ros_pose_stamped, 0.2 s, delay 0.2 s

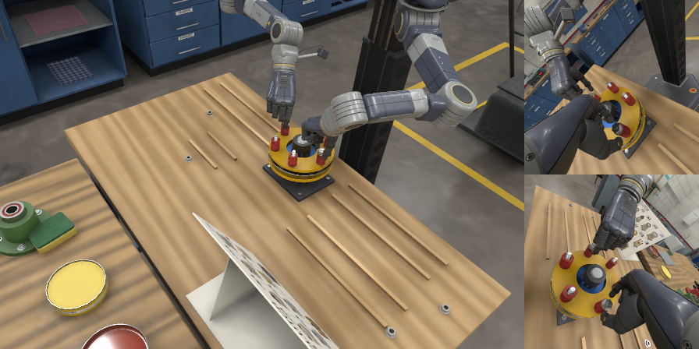R 469 137 158, 0 0 -100, 65 76 0, 17, tips 15 24 124, 15 69 125, 6 43 74, -10 40 66, -21 39 60. L 471 289 158, 0 0 -100, 31 95 0, 17, tips 16 -24 124, 15 -69 125, 7 -43 68, -10 -40 61, -21 -39 55. Base. Camera 1129 872 896, -45 -56 -70, -80 59 4
right_pose: {position: {x: 0.4694, y: 0.1368, z: 0.1577}, orientation: {x: -0.346, y: -0.938, z: -0.001, w: 0.002}}
right_gripper: {position: 0.0175}
right_thumb: {thumb_x: 0.0151, thumb_y: 0.0238, thumb_z: 0.1244}
right_index: {index_x: 0.0148, index_y: 0.0692, index_z: 0.1250}
right_middle: {middle_x: 0.0062, middle_y: 0.0434, middle_z: 0.0737}
right_ring: {ring_x: -0.0099, ring_y: 0.0403, ring_z: 0.0660}
right_little: {little_x: -0.0212, little_y: 0.0387, little_z: 0.0599}
left_pose: {position: {x: 0.4710, y: 0.2890, z: 0.1583}, orientation: {x: -0.156, y: -0.988, z: 0.001, w: 0.002}}
left_gripper: {position: 0.0170}
left_thumb: {thumb_x: 0.0156, thumb_y: -0.0242, thumb_z: 0.1243}
left_index: {index_x: 0.0153, index_y: -0.0695, index_z: 0.1249}
left_middle: {middle_x: 0.0066, middle_y: -0.0430, middle_z: 0.0682}
left_ring: {ring_x: -0.0099, ring_y: -0.0401, ring_z: 0.0608}
left_little: {little_x: -0.0213, little_y: -0.0393, little_z: 0.0552}
base: {forward: 0.0000, left: 0.0000, turn_left: 0.000}

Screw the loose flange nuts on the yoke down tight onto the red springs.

right_pose: {position: {x: 0.4693, y: 0.1370, z: 0.1577}, orientation: {x: -0.345, y: -0.939, z: -0.001, w: 0.002}}
right_gripper: {position: 0.0172}
right_thumb: {thumb_x: 0.0146, thumb_y: 0.0236, thumb_z: 0.1244}
right_index: {index_x: 0.0150, index_y: 0.0687, index_z: 0.1249}
right_middle: {middle_x: 0.0061, middle_y: 0.0436, middle_z: 0.0735}
right_ring: {ring_x: -0.0100, ring_y: 0.0403, ring_z: 0.0659}
right_little: {little_x: -0.0209, little_y: 0.0386, little_z: 0.0600}
left_pose: {position: {x: 0.4667, y: 0.2907, z: 0.1585}, orientation: {x: -0.156, y: -0.988, z: 0.001, w: 0.002}}
left_gripper: {position: 0.0171}
left_thumb: {thumb_x: 0.0151, thumb_y: -0.0239, thumb_z: 0.1242}
left_index: {index_x: 0.0153, index_y: -0.0696, index_z: 0.1249}
left_middle: {middle_x: 0.0067, middle_y: -0.0437, middle_z: 0.0737}
left_ring: {ring_x: -0.0100, ring_y: -0.0401, ring_z: 0.0635}
left_little: {little_x: -0.0211, little_y: -0.0392, little_z: 0.0581}
